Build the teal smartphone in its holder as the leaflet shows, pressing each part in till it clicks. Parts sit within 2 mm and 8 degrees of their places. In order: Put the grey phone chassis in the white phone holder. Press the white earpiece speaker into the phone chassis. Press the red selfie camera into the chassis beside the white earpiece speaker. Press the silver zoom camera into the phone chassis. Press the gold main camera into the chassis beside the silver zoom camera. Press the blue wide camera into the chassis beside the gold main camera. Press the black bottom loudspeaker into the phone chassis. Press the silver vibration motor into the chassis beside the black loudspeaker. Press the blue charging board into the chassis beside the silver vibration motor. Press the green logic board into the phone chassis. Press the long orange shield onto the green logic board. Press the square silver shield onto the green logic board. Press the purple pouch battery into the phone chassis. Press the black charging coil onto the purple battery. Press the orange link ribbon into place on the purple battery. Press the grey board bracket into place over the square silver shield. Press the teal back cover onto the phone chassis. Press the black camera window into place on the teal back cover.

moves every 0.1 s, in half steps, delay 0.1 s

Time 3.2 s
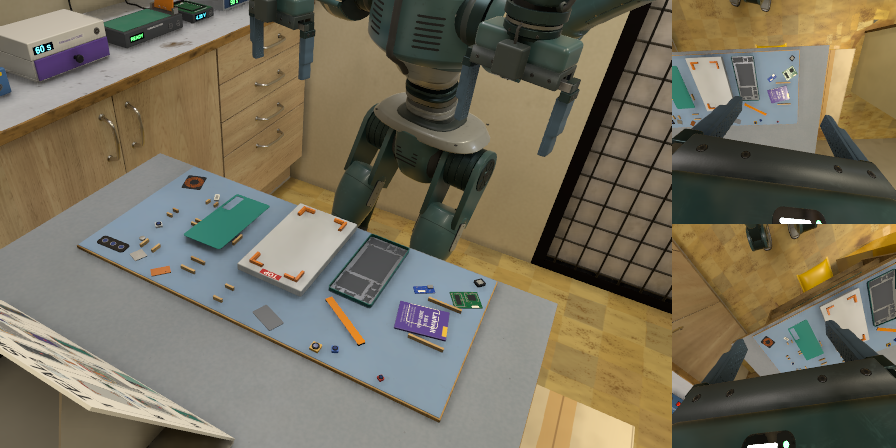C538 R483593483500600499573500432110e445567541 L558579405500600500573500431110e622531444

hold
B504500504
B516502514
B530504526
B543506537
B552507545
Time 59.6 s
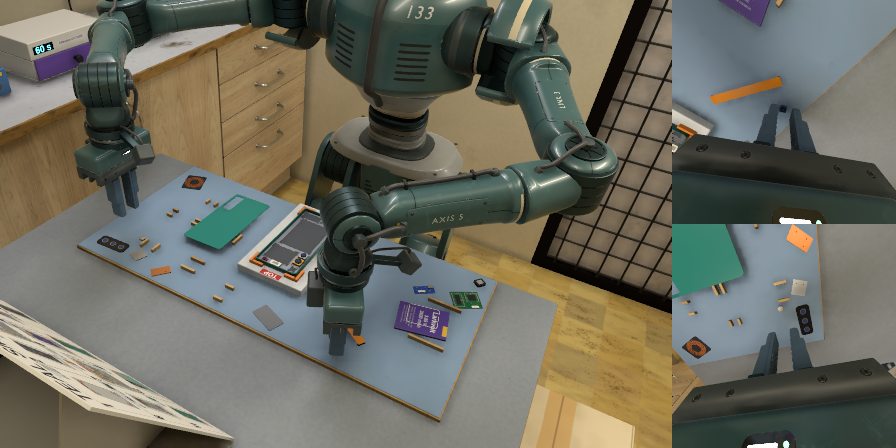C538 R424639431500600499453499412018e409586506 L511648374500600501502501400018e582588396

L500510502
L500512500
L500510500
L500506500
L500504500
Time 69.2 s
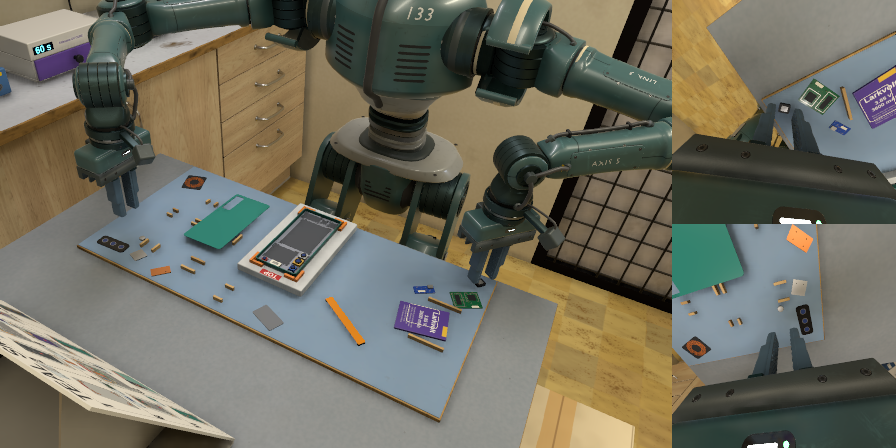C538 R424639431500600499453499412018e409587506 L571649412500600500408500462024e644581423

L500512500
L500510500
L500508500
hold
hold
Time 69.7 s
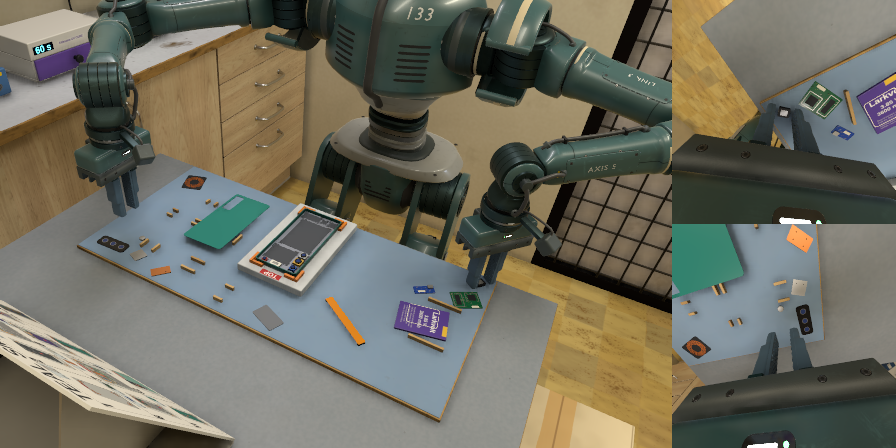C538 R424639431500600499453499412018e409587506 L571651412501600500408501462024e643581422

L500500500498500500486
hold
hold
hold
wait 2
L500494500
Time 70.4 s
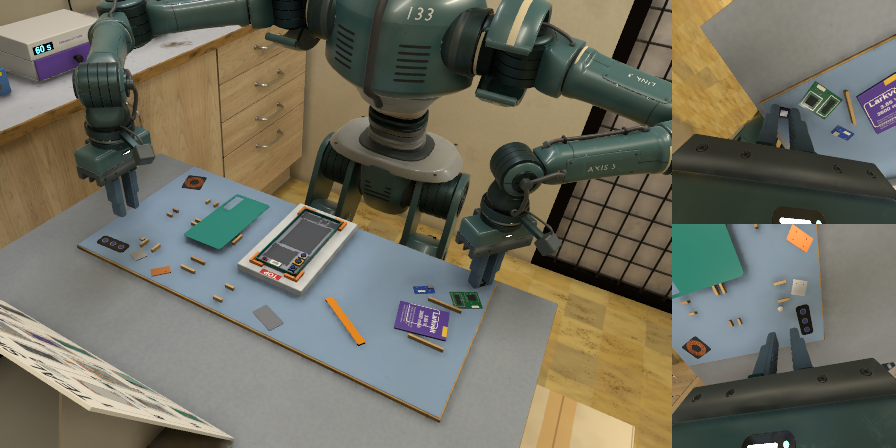C538 R424639431500600499453499412018e409587506 L571651412501600499408500462015e643581422

L498486500
L494478501500502500500
L487472505500506500500
L467472516502514500500e474494471
L444474524502522500500e453496450
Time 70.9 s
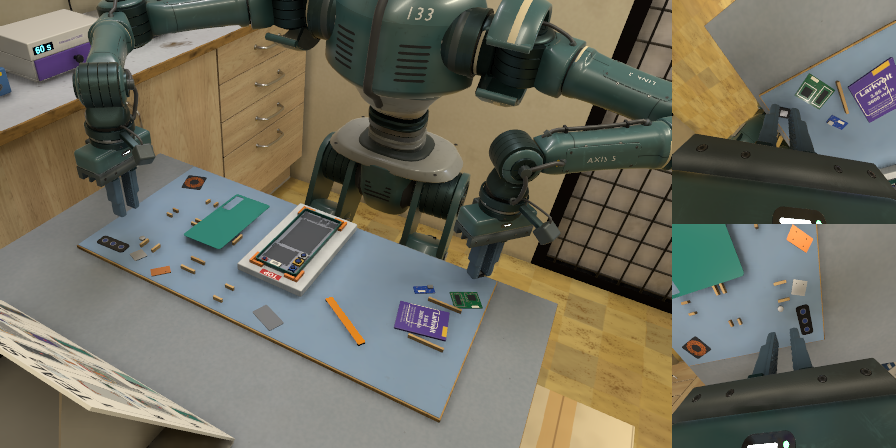C538 R424639431500600499453499412018e409587506 L569646413500600500406500465015e643581422

L420480534500532500500
L406488544500538500500
L398494546500540500500
L398498546500542502500
L397500548500542502500
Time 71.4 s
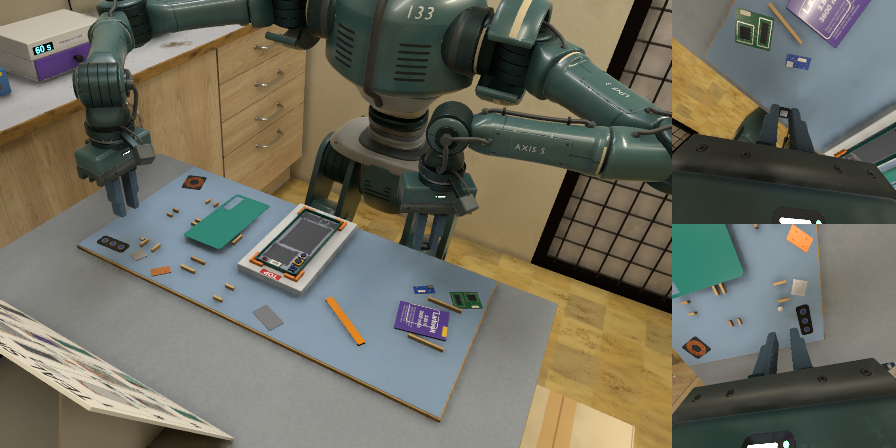C538 R424639431500600499453499412018e409586506 L545642423501600499400501498015e619583404

L397500548500542502500e364504466
L398500546500540502500
L402500545500540502500
L415502540500534502500
L435502530500526502500
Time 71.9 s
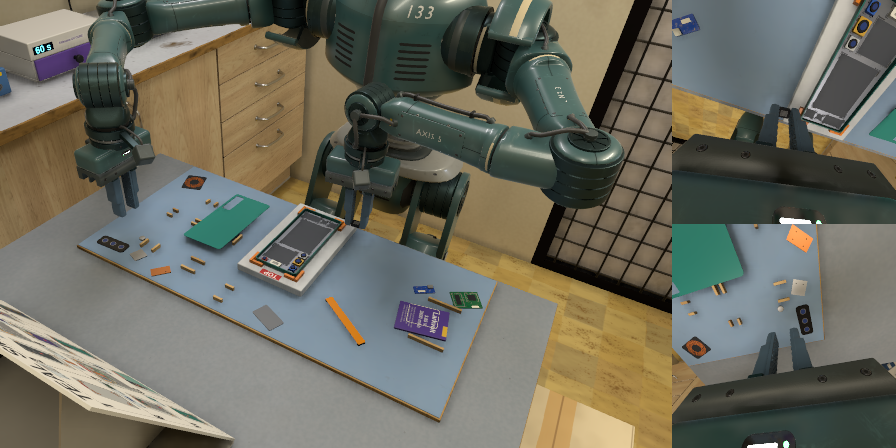C538 R424639431500600499453499412018e409586506 L517642436501600499407501536015e583585395

L459502518500516502500
L480506509500508500500
L495508503500504500500
L500506500
hold
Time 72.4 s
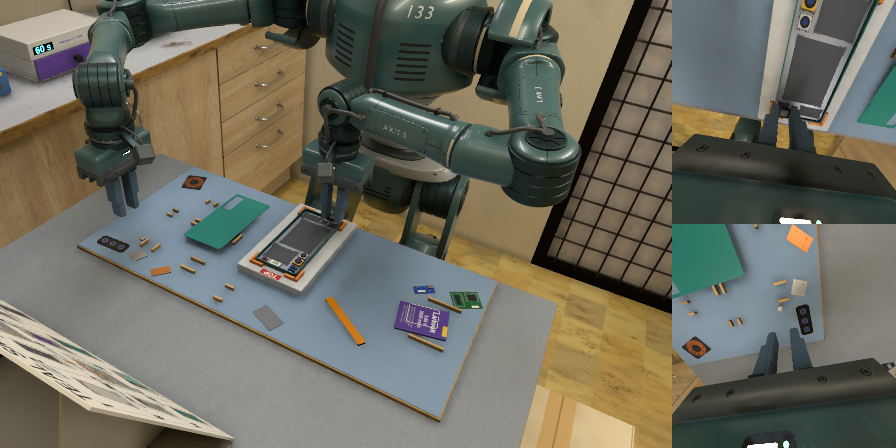C538 R424639431500600499453499412018e409586506 L509644439500600499411501546015e570586397

L500502498
hold
hold
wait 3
L502504500
L504506499
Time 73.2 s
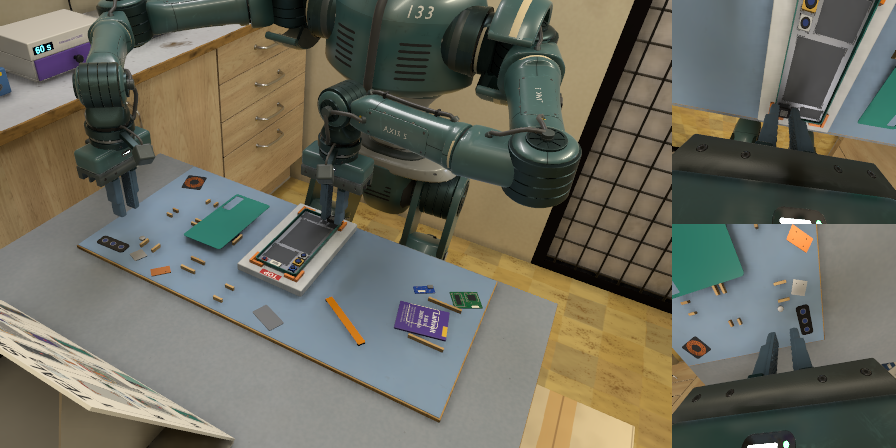C538 R424639431500600499453499412018e409586506 L509644439500600499411501546015e571586397

L502508500502500500500
L500508500
hold
L500502500500500500514
L500500500500500500503
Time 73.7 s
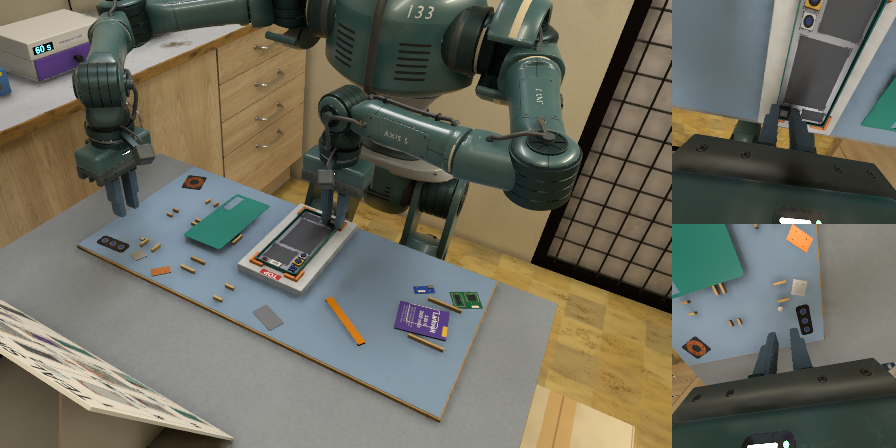C538 R424639431500600499453499412018e409586506 L510646439500600500411500546015e571587397

hold
hold
hold
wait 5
L500500500500500500482
hold
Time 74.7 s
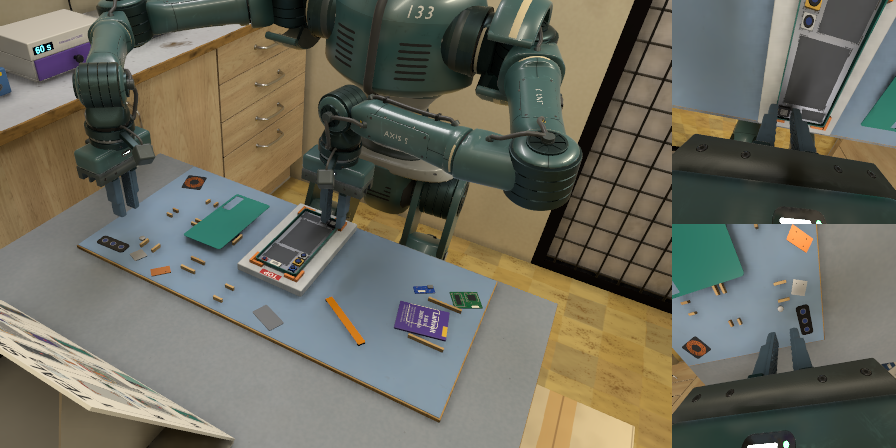C538 R424639431500600499453499412018e409586506 L510646439501600500411500546018e571587397

L498500500
hold
hold
L500502500
L500504500
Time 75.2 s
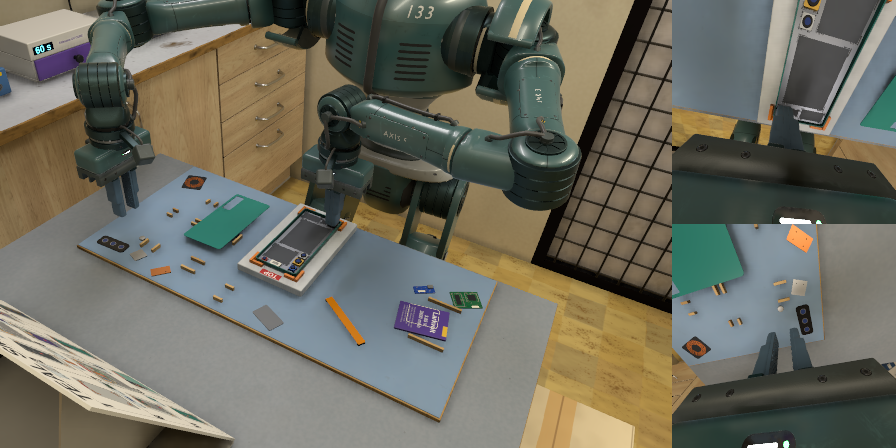C538 R424639431500600499453499412018e409586506 L510646439501600500411500546000e571587397

L500504500
L500504500
hold
hold
R504506499 L500496500
R509514496 L500490500
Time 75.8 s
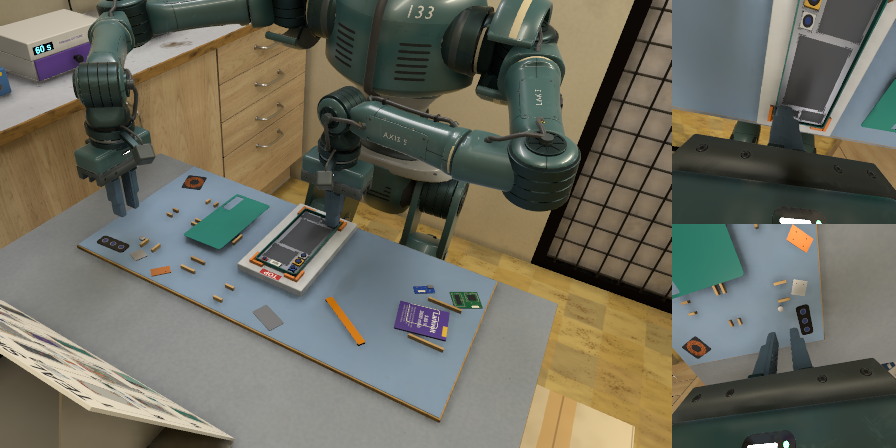C538 R424639431500600499453499412018e409586506 L510646439500600500411500546000e571588397

R517520492 L505480497500498500500
R520526489 L512472489500494500540
R518528489 L531470474500488500540
R513528493 L553472458500482500540
R505522497 L576482440500474500535
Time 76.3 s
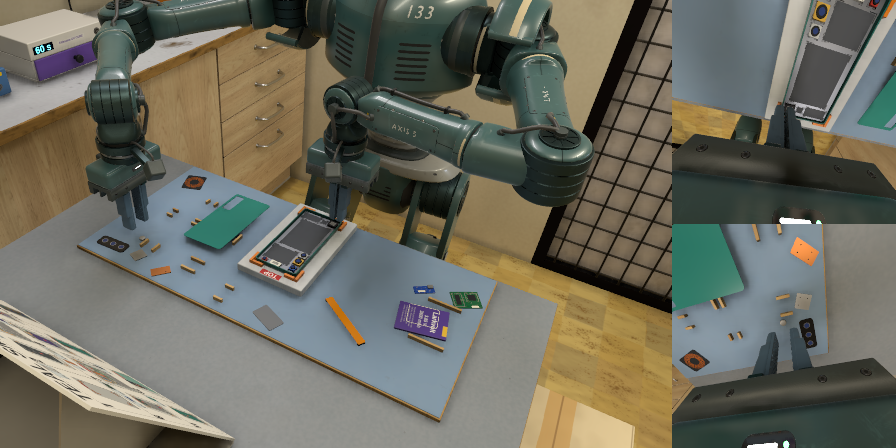C538 R428644429500600499453500412018e410589503 L513641436500600500409500542007e576584396

R502514500 L589490428500468500500
R500506500 L596496423500466498500
R500502500 L598500422500466498500e631488531
L596500423500464498500e619484541
L593500426500466498500
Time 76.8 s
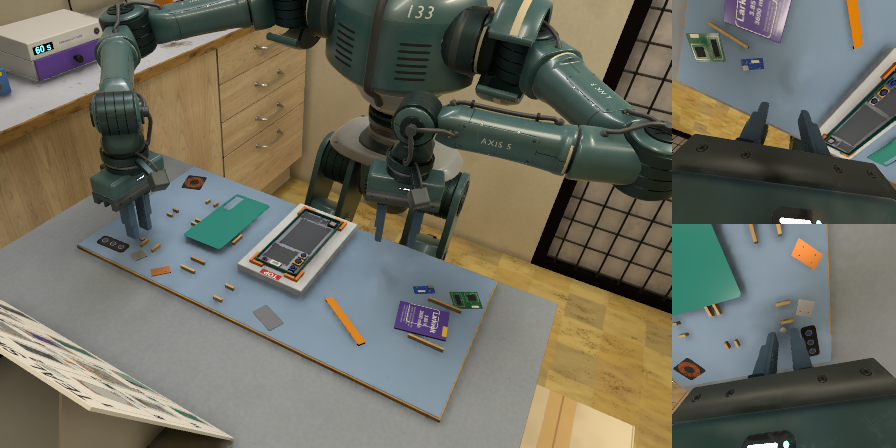C538 R428648429500600499453499412018e411590502 L537638417500600500401500514042e610581399

L579500435500472500500
L563500447500478500500
L539504468500486498500
L519506485500492498500
L507506494
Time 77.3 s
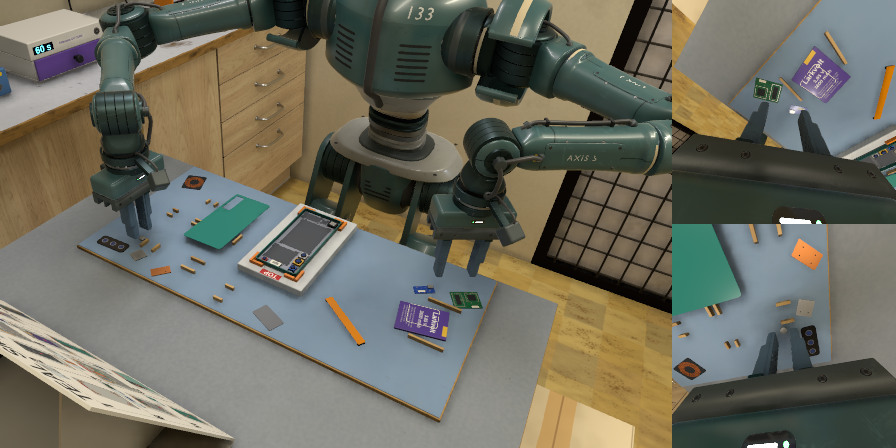C538 R428648429500600499453499412018e411591502 L556638402500600501401500489042e631580410

L502506500
hold
hold
hold
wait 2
R502504500
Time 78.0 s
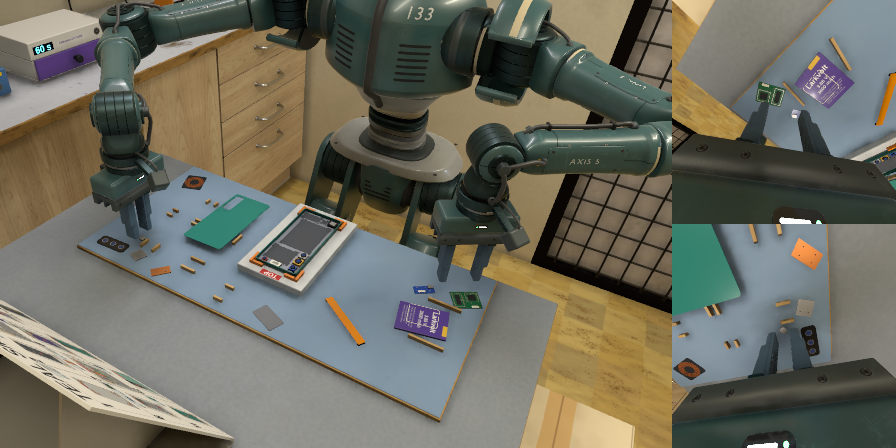C538 R428648429500600499453499412018e411591502 L557639401500600501401501488042e631580411

R502508500500498500500
R502510500
R500512500
R500512500
R500508500
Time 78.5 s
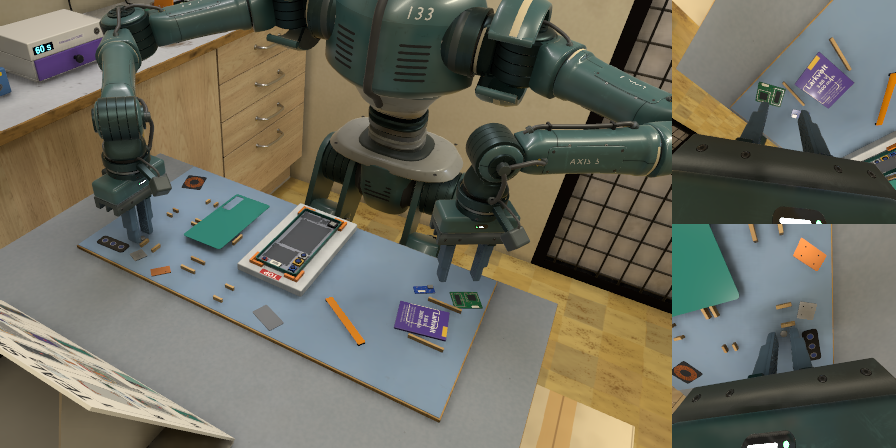C538 R429650429500600499454500411018e411591502 L557639401500600501401501488042e631580411

R500504500
hold
R500500500500500500491
hold
hold
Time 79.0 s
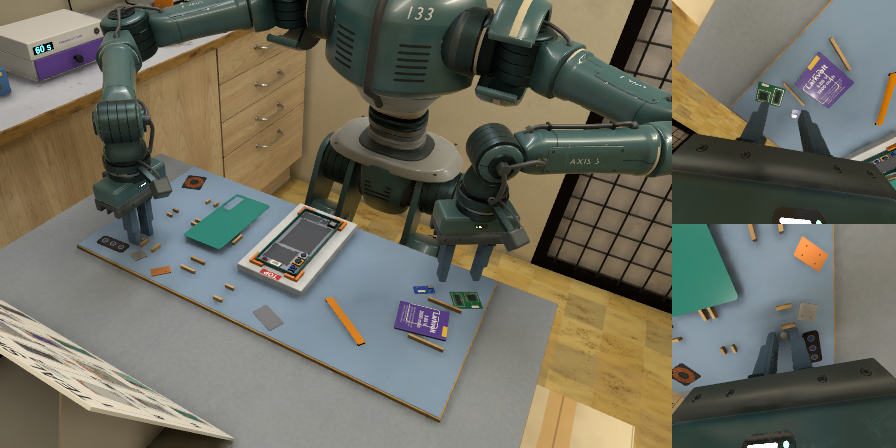C538 R429651429500600499454500411014e411592502 L557639401500600501401501488042e631580411

hold
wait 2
R500494500
R500486500
R500478500
R504474501500498500500
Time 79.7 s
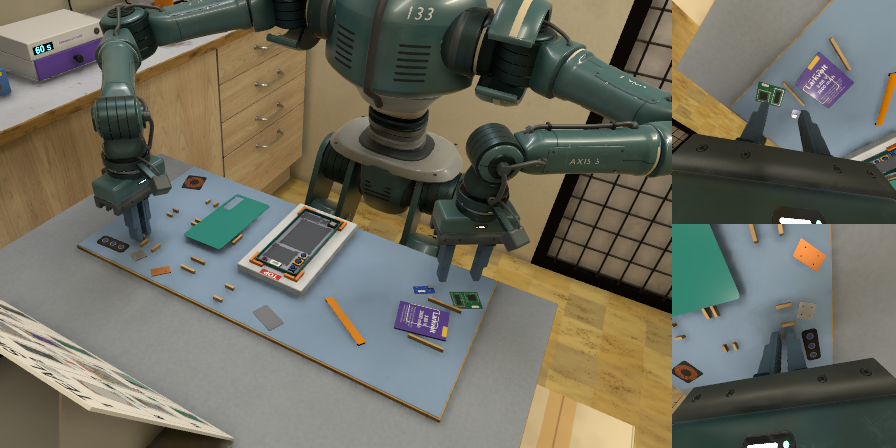C538 R429649429500600499454499411010e411591502 L557639401500600501401501488042e631580411

R517472502500490500500
R536474505500480500500
R566482510500462500500e502490491
R592488512500446500500e506494482
R609496514500438500500e511500470
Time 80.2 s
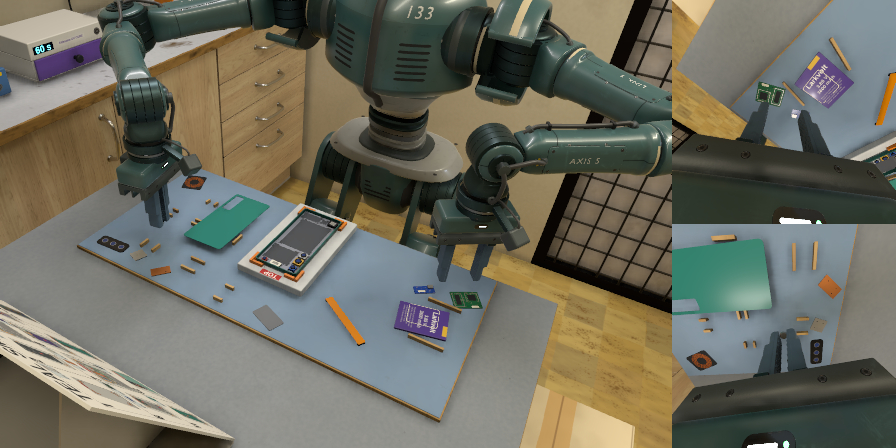C538 R440643431500600499475499403010e411589501 L557639401501600501401501488042e631580411

R615500517500434500500
R618500518500432500500
R618500518502430500500
R620500518502430500500
R620500518502432500500
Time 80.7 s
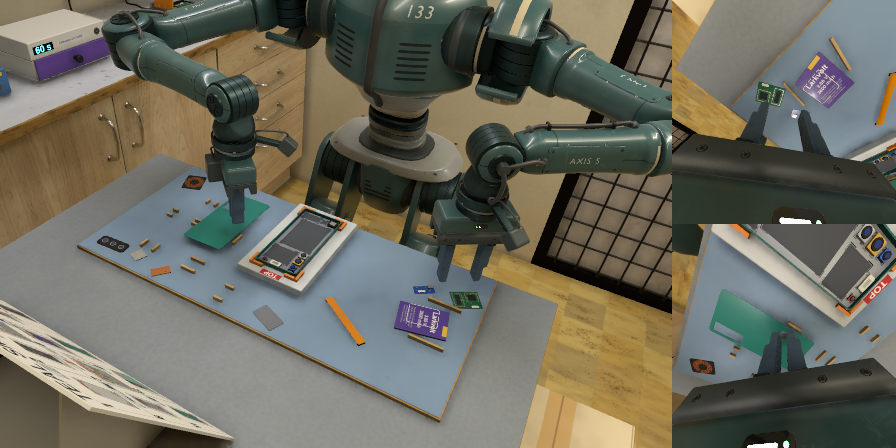C538 R472642435500600499539499408010e416590489 L557639401501600501401501488042e631580411

R618500518500434498500
R612500518500436498500
R595500516502444500500
R577500512500456500500
R547502507500472500500
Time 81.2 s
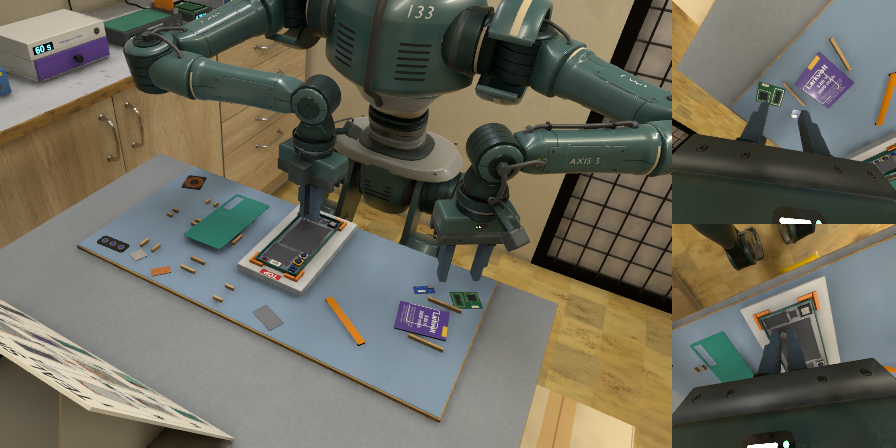C538 R501642440500600499584500445010e431591471 L557639401501600501401501488042e631580411

R521506503500486500500
R506508501
R502506500
R500504500500500498500
R500502500
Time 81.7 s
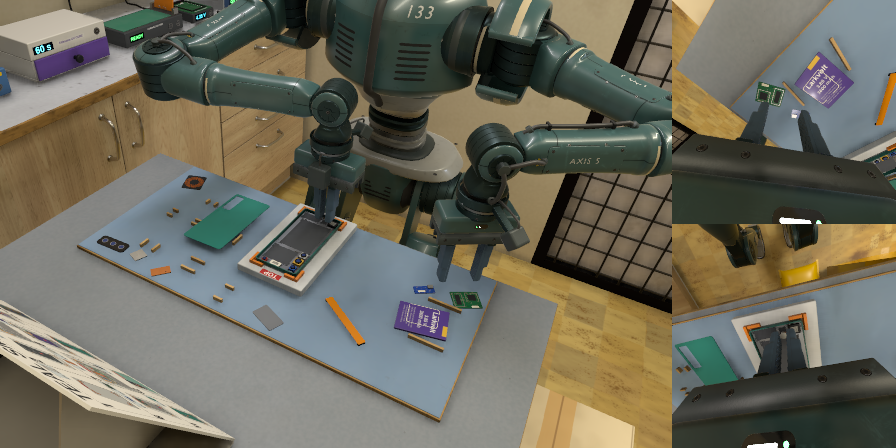C538 R506644441500600499589499453010e435592467 L557639401500600501401501488042e631580411

hold
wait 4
R500504502
R499506502502502500500
R499506502
R498506500
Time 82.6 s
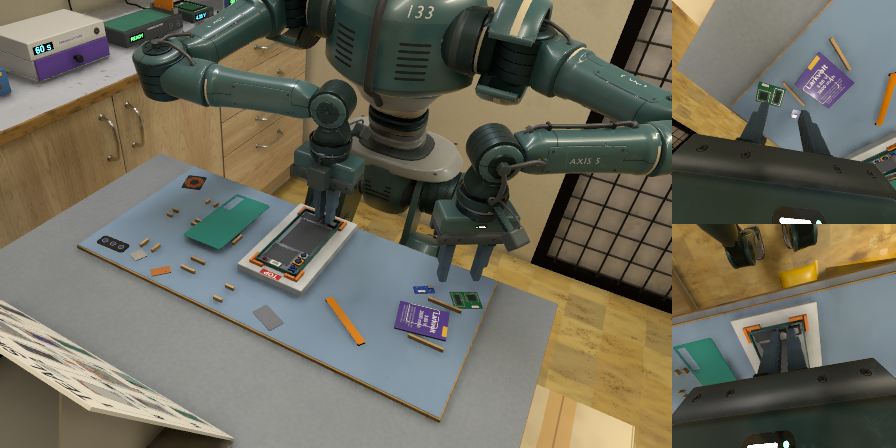C538 R506645441501600499588499453010e435593468 L557639401500600501401501488042e631580411

R500506500
R500502500500500500503
hold
hold
hold
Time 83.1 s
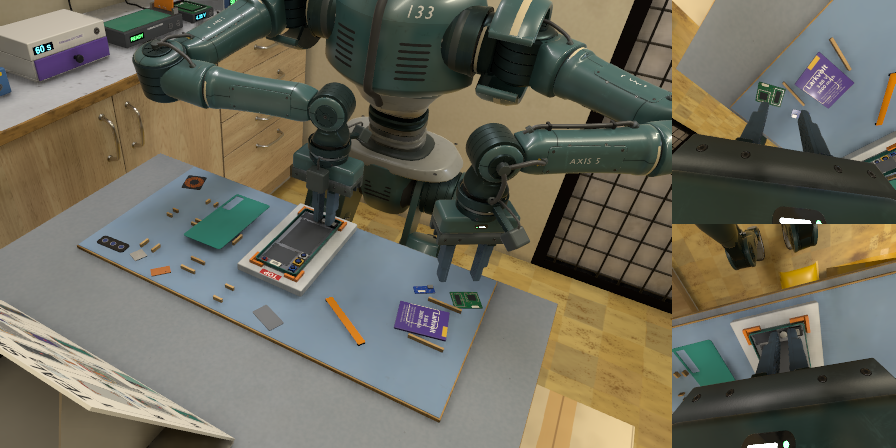C538 R506645441501600500588499453013e435593468 L557639401500600501401501488042e631580411

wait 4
R500498500
R500498500500500500488
R499500502
R497500505
hold
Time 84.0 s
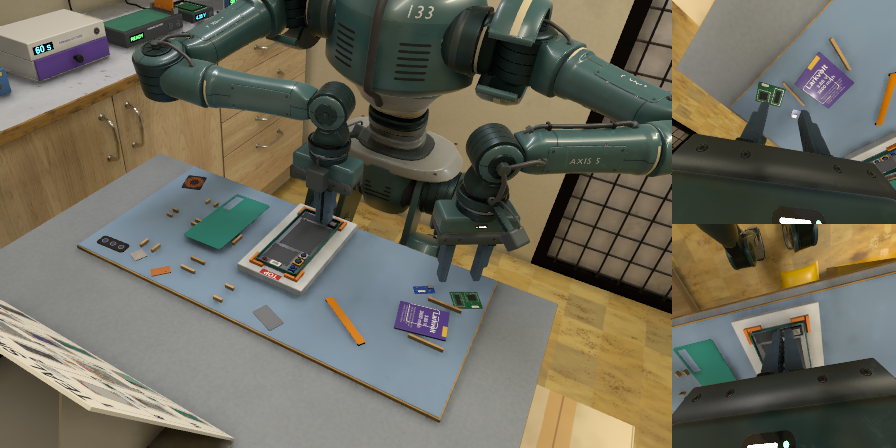C538 R506645442501600500588499453000e435593468 L557639401500600501401501488042e631580411

R500502502
hold
R500504500
R500504500
R500504500
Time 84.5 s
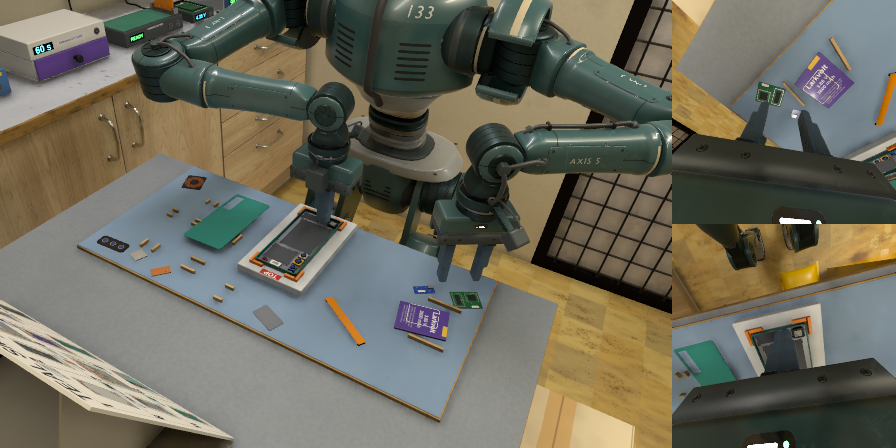C538 R506646442501600500588499453000e434593468 L557639401500600501401501488042e631580411

hold
hold
R500496500 L493506504
R498488500 L482514509
R493478498500504500500 L465520517
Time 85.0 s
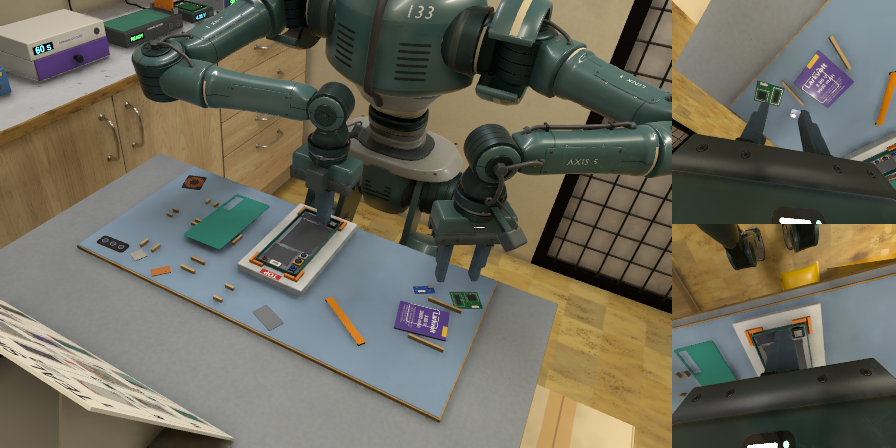C538 R505645442501600500588499453000e434593468 L556640402500600501401501488042e631580410

R484474496500512500538 L454526524
R461472491500530500500 L462528522
R435472485500550500500 L477526514
R408480477500570500500 L489522507
R389490474500584500500 L496516501
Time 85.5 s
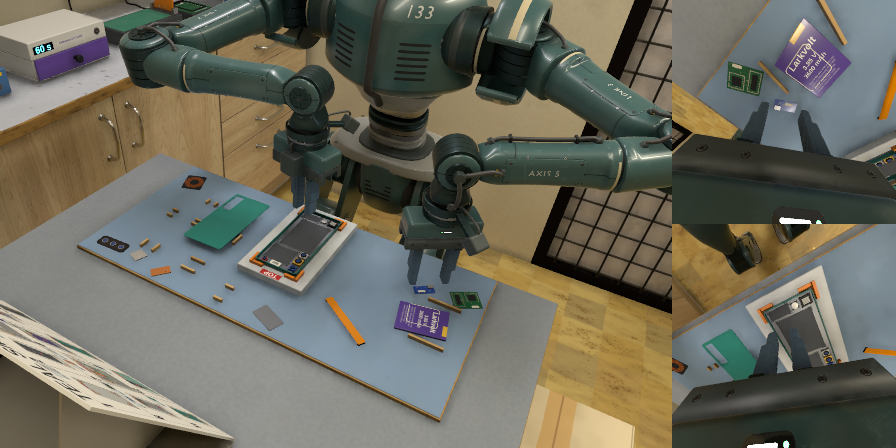C538 R494638439501600499571499429022e429590473 L547647407501600501401501488042e622584405

R380496472500590500500
R375500471500590500500
R375500471500590502500
R378500472500592502500
R378500472498592500500
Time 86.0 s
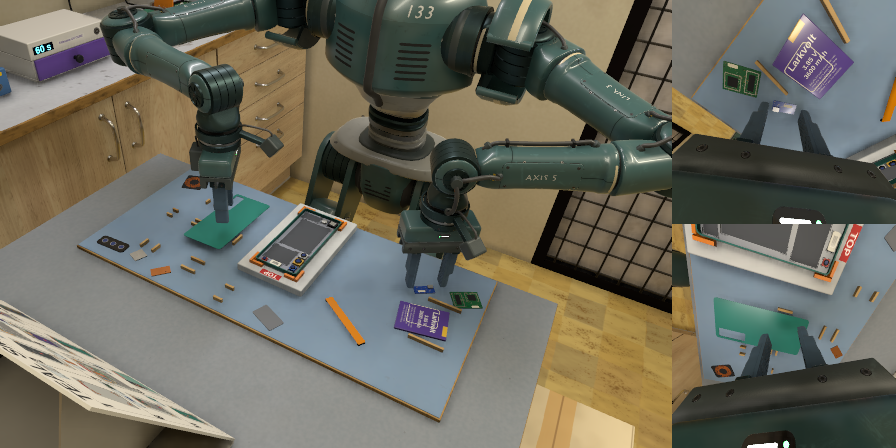C538 R461637431501600500492500400038e415588490 L547648407501600501401501488042e621585405

R377500471498592500500
R378500472500590502500
R382500473500586502500
R400500477500574502500
R421500482500560500500
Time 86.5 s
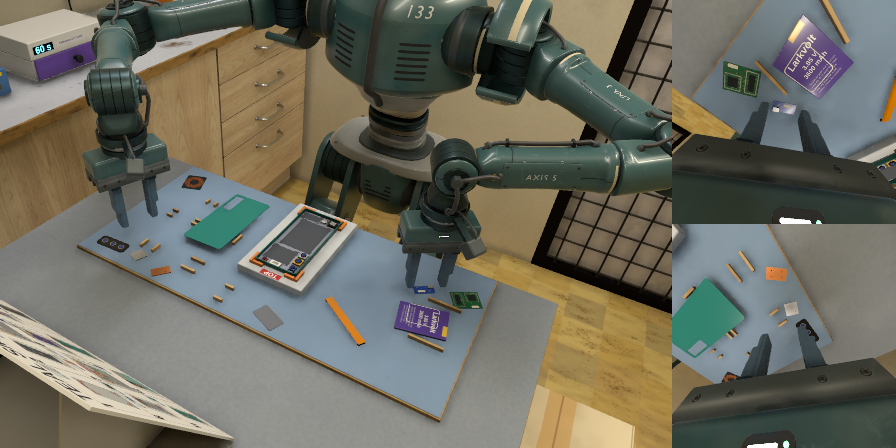C538 R428637424501600499419500441038e412587498 L547648407501600501401501488042e621585405

R453502487498536500500
R478504493499516502500
R493506498500506502500
R500506498
hold
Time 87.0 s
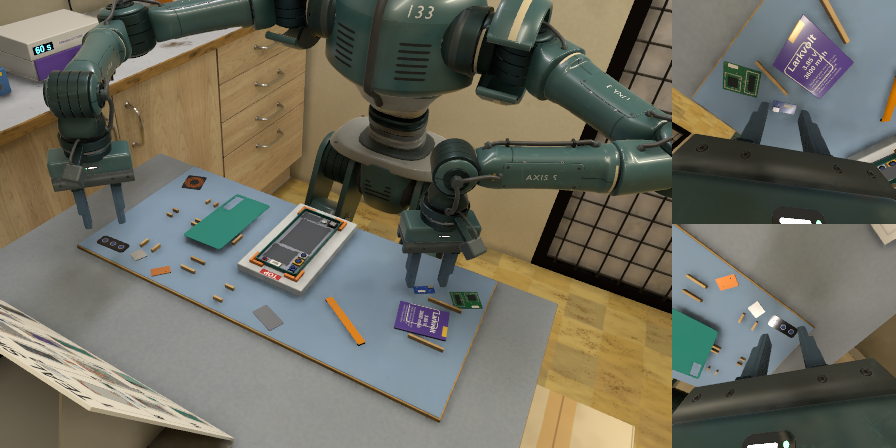C538 R418638422501600499407500463038e412587497 L547648407501600501401501488042e621585405

R500502500
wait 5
R500500502
hold
hold
hold
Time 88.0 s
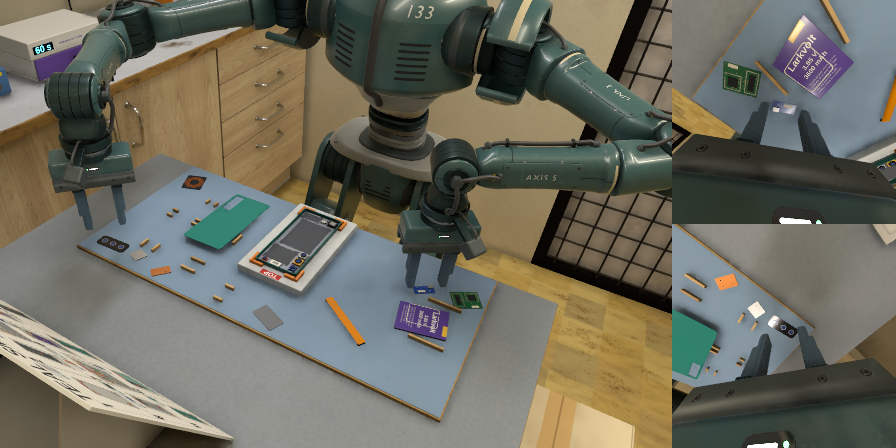C538 R418639422500600499407500463038e412588497 L547648407501600501401501488042e621585405

L500504500
L500508498498500500500
L500514498
L500516500
L500512500
L502510500
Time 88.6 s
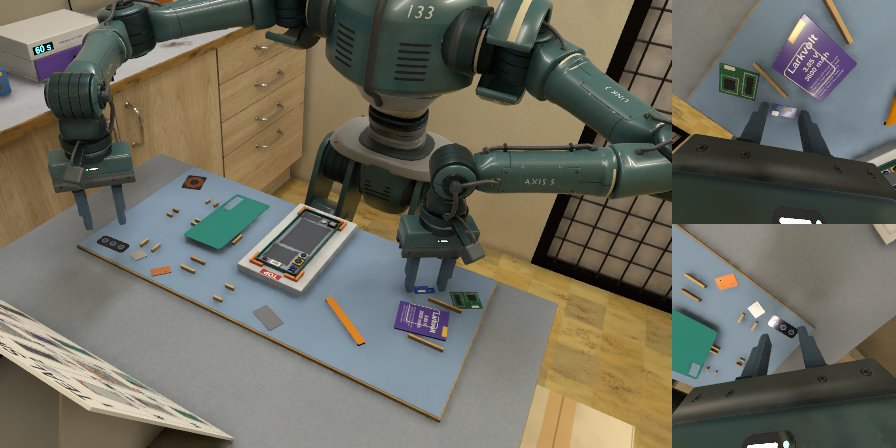C538 R418639422500600499407500463038e412588497 L547651406500600500401500488042e621586405

hold
hold
L500504502500500500486
hold
hold
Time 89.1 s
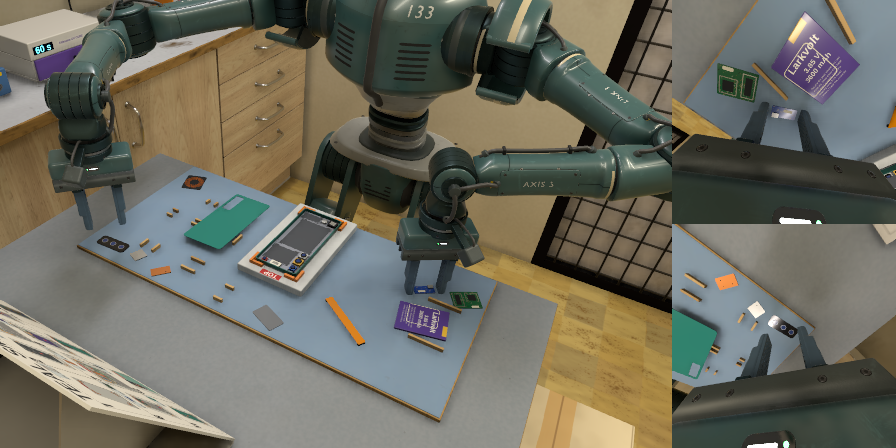C538 R418639422500600499407500463038e412588497 L547652406501600500401500488037e621586405

L500504500
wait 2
L500498500
L496490501500502500500
L486478510500506500500
L473472523500510500500
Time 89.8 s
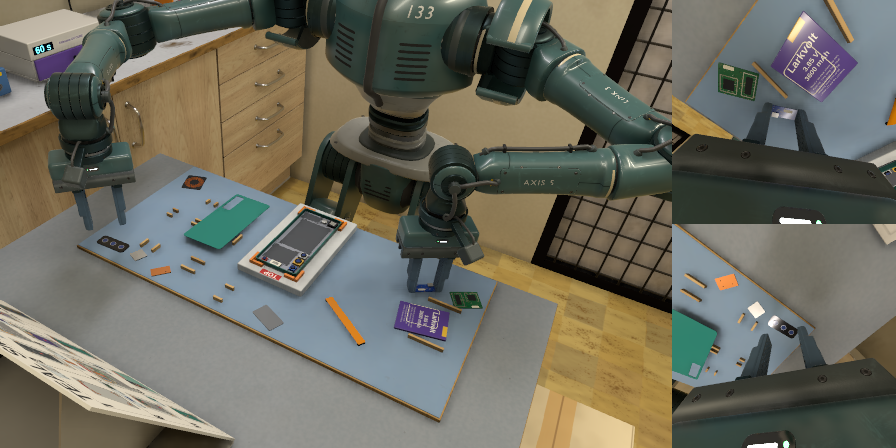C538 R419639422500600499407500463038e412588497 L547650407501600500401500489033e621586405

R500500500 L452470539500516500500e451492475
L433470554502524500500e424492467
L421478563502530500500e399494467
L416486568500530500500e390504473
L414492571500530502500e385508483
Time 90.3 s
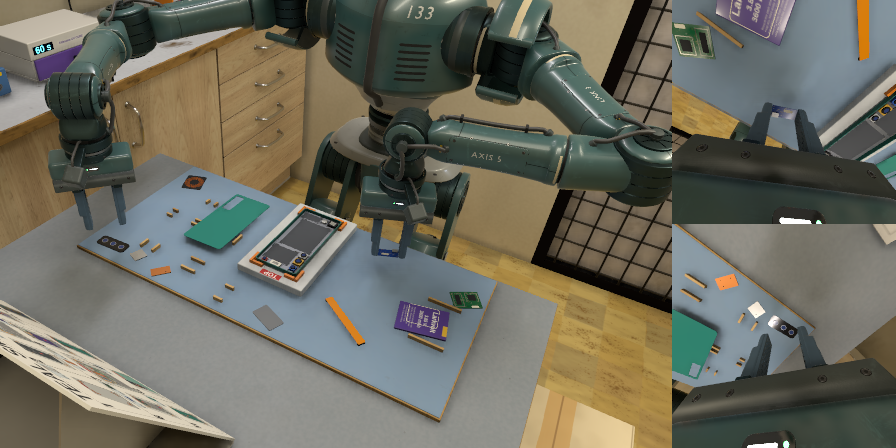C538 R419639422500600499407500463038e412588497 L530643420501600500401501510033e604584398

L414498571500532502500e385506491
L414500569500532500500
L418500568500530500500
L430500558500526502500
L445502544500520502500
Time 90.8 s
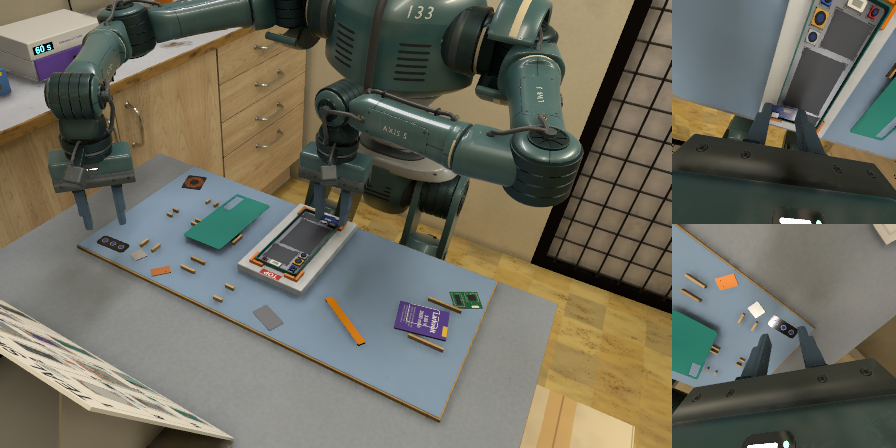C538 R418639422500600499407500463038e412588497 L507643439501600499408501539033e571586397

L465504527500512502500
L483506514
L495506505500502500500
L500506500
hold
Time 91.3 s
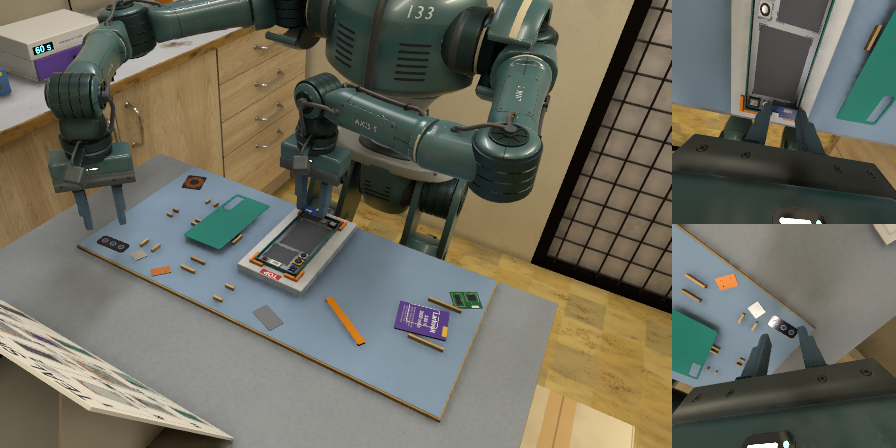C538 R419639422500600499407500463038e412588497 L500644444501600499411501546033e560587400

hold
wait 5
L500504500
L500506500
L500506500502500500500
L500506500
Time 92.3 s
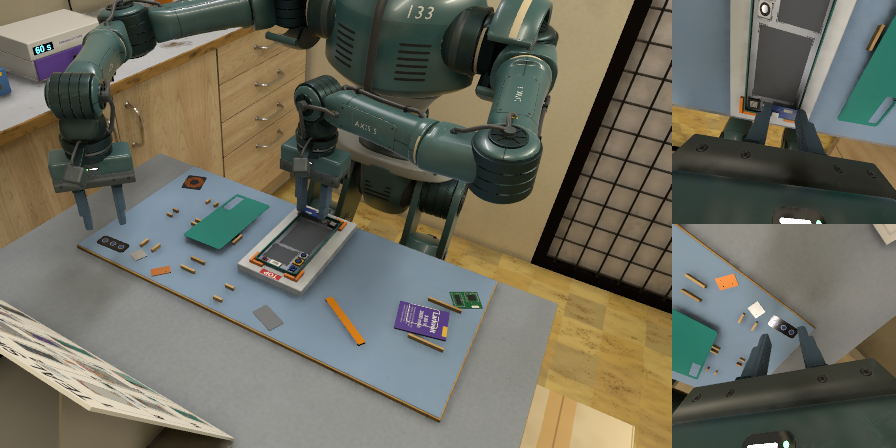C538 R419639422500600499407500463038e412588497 L500645444501600499411501546033e560588400

hold
L500502500500500500514
L500502500500500500503
hold
L500500500
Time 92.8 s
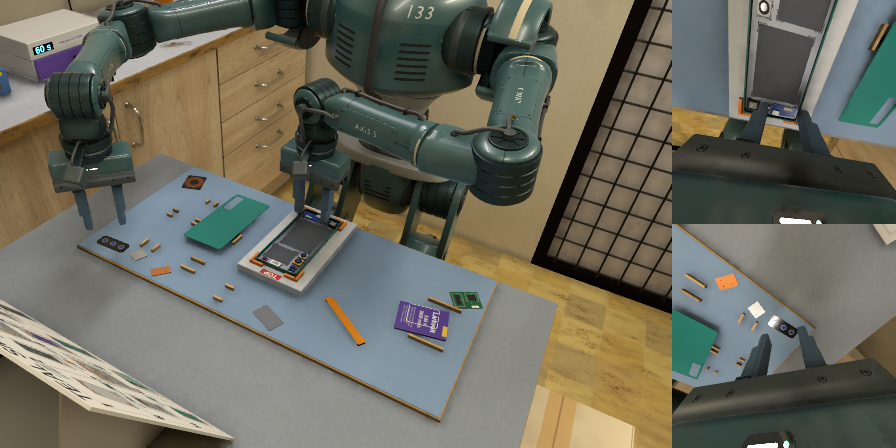C538 R419639422500600499407500463038e412588497 L500646444501600500411501546039e560588400

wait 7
L500498500500500500464
L494500501
L490500502
hold
hold
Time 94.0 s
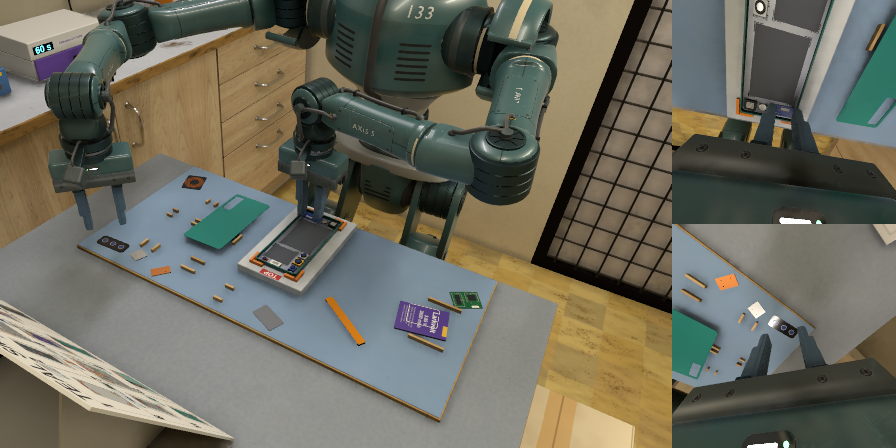C538 R419639422500600499407500463038e412588497 L499646444501600500411501546018e559588400

L500504500
L500508500
L500508500
L500508500
hold
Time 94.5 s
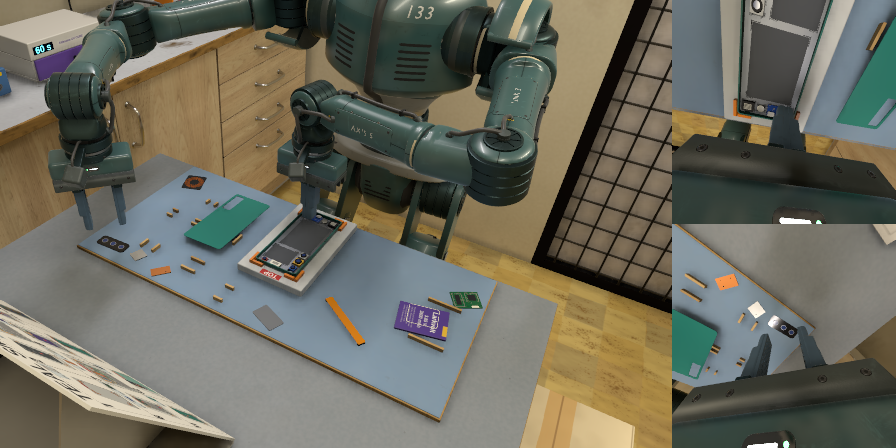C538 R419639422500600499407500463038e412588497 L499647444501600500411501546000e559589400

hold
L500498500
L500492500
L500484500
L504480499500496500500
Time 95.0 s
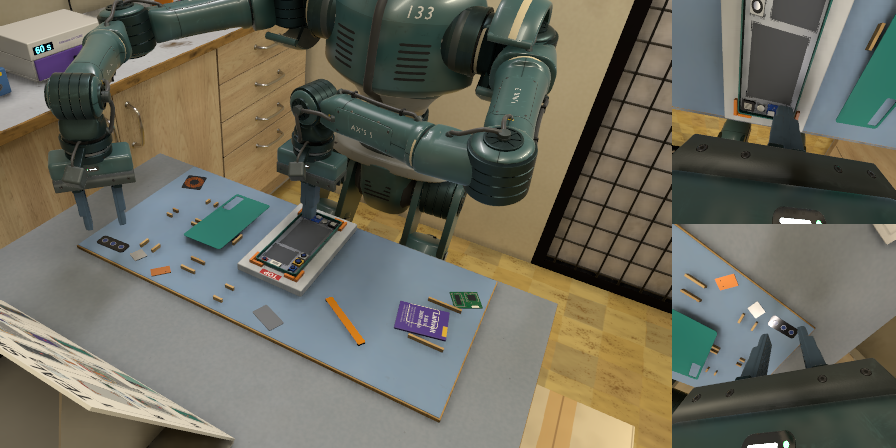C538 R419639422500600499407500463038e412588497 L499646444501600500411501546000e559589400

L516484490500486500500
L530492478500472500540
L555496464500448500540
L576500450500428500540
L590500441500416500535
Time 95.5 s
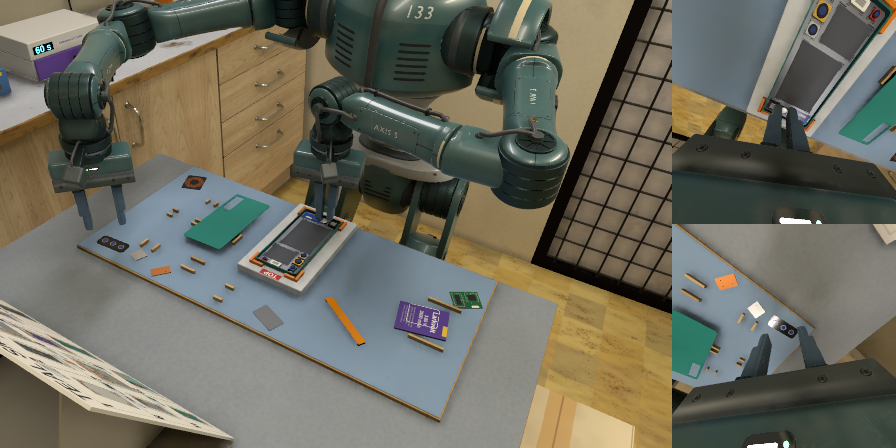C538 R418639422501600499407500463038e412588497 L508643438500600500401500517013e568587398

L595500435500410500500e627494496
L597500433500408498500e628492508
L597500435500408498500e630492519
L597502435500408498500e629490530
L599502434500408498500e624488542
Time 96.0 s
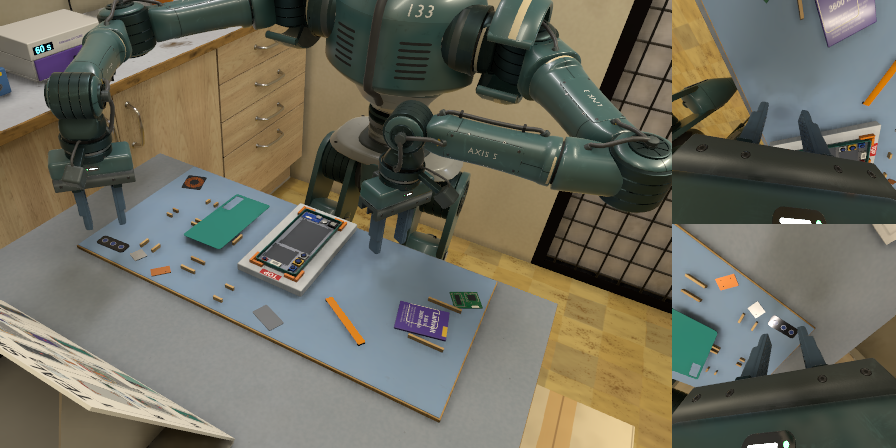C538 R419639422501600499407500463038e412587497 L535643421500600500423500436043e603586398

L597502435500408500500e614486552
L592506438500412500500e598488556
L579512445500424498500e576490549
L564516458500440498500e555490540
L541518473500464500500
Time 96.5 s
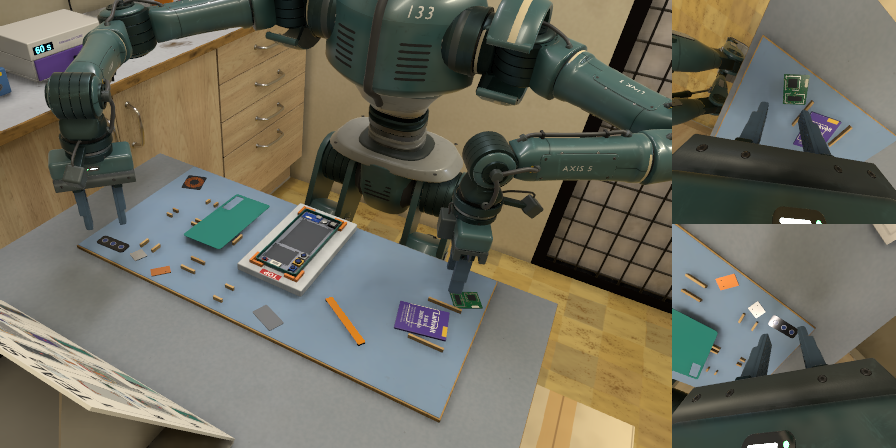C538 R419639422500600499407500463038e412588497 L559645405500600500494500400043e632583412

L519516487500482500500
L507514494
L502510500
hold
L498500500
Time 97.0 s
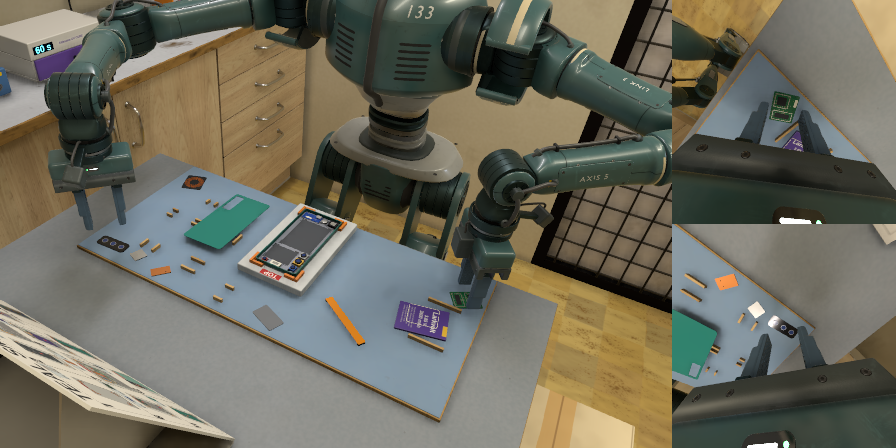C538 R418639422500600499407500463038e412588497 L564649402500600500506500400043e636583415

hold
hold
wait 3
L500504500500500498500
L502508500
L502512500
